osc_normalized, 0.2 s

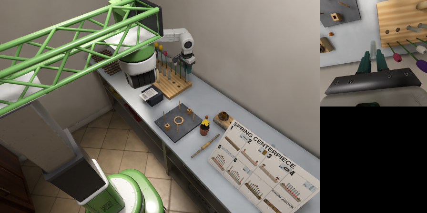R 762 165 233, 9 0 -100, 0 100 0, 20. Base. Camera 50 -551 1057, 35 55 -76, 79 -61 -8

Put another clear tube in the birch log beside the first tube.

[0.005, -0.374, 0.001, 0.000, 0.000, 0.000, 0.70, 0.000, 0.000, 0.000]
